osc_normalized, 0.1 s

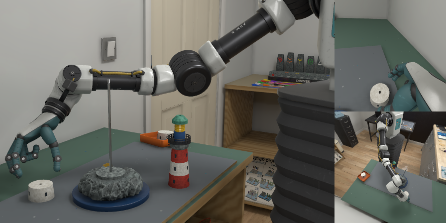R 603 -435 920, 10 49 -87, 98 -20 0, 70, tips 15 4 125, 23 89 125, 7 89 125, -10 40 66, -21 39 59. Base. Camera 924 473 1268, -59 -77 -22, -79 61 1

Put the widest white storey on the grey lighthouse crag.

[0.006, 0.033, -0.058, 0.004, 0.002, 0.001, -0.40, 0.001, 0.009, 0.000, 0.000, 0.000, 0.000, 0.000, 0.000, 0.000, 0.000, 0.000, 0.000, 0.000, -0.003, -0.007, 0.000, 0.000, 0.000]
